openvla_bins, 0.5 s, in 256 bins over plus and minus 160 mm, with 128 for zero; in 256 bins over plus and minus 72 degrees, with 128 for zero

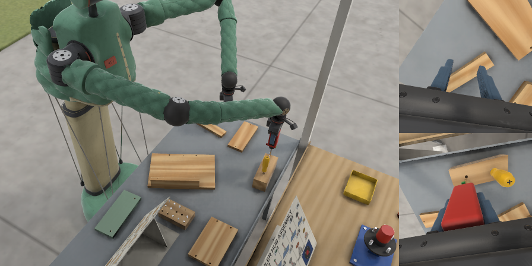R 361 27 1916, -2 71 71, -43 64 -64, 42. L 154 -133 2224, -2 71 70, 1 70 -71, 45. Base. Camera 1612, 2 -71 -71

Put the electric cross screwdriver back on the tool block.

127 140 136 128 128 128 74 128 128 128 128 128 128 103 128 128 128
